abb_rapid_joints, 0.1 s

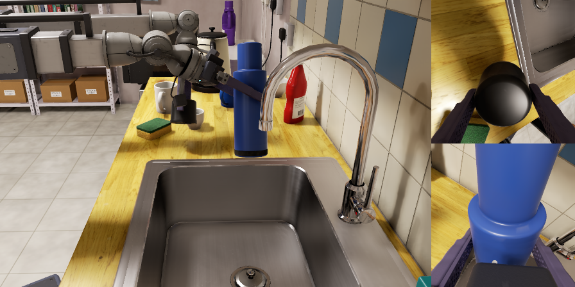R joints 23 46 46 2 -30 -23, 693 -443 1114, 80 -32 -51, -19 -93 30, 72. L joints -23 160 163 25 -97 163, 649 -200 1021, -28 -34 -90, -60 -67 44, 71. Torso joints 746. Camera 158 -1110 1405, 50 75 -43, 84 -55 0
T_ROB_R: MoveAbsJ [23.4,45.9,45.9,2.2,-30.4,-23.1], vmax, fine, tool0;
T_ROB_R: g_MoveTo 71.9;
T_ROB_L: MoveAbsJ [-23.4,160.1,163.2,25.4,-96.7,163.1], vmax, fine, tool0;
T_ROB_L: g_MoveTo 71.2;
Set_torso [746.4];

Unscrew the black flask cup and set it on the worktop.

T_ROB_R: MoveAbsJ [27.3,53.1,53.1,10.9,-28.2,-23.6], vmax, fine, tool0;
T_ROB_R: g_MoveTo 63.2;
T_ROB_L: MoveAbsJ [-27.6,156.8,159.9,16.5,-94.8,163.2], vmax, fine, tool0;
T_ROB_L: g_MoveTo 61.4;
